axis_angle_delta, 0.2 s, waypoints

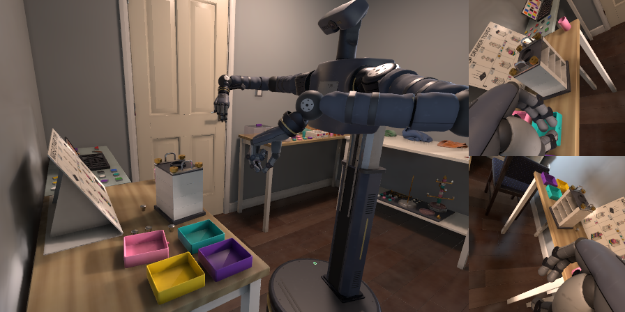R 420 -430 268, 0 1 -100, 34 94 1, 29, tips 15 25 124, 24 69 125, 6 69 125, -10 40 66, -22 40 59. L 468 245 211, 8 -2 -100, -72 69 -7, 3, tips 16 -40 122, 23 -58 124, 6 -59 124, -10 -40 64, -21 -40 58. Base. Camera 744 903 437, -27 -93 -26, -96 27 3

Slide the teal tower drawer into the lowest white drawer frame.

right position: -0.1 0.0 0.0; rotation: -0.27 -0.20 0.94 0.4; gripper: 2.9; thumb: 0.0 0.0 0.0; index: 0.0 0.0 0.0; middle: 0.0 0.0 0.0; ring: 0.0 0.0 0.0; little: 0.0 0.0 -0.1
left position: 2.9 -0.8 -4.0; rotation: -0.09 -0.19 0.98 17.8; gripper: 1.6; thumb: -0.1 0.9 0.3; index: 0.0 -0.5 0.2; middle: 0.0 -0.3 0.2; ring: 0.0 0.0 0.2; little: 0.0 0.0 0.2
base: 0.1 0.0 0.0
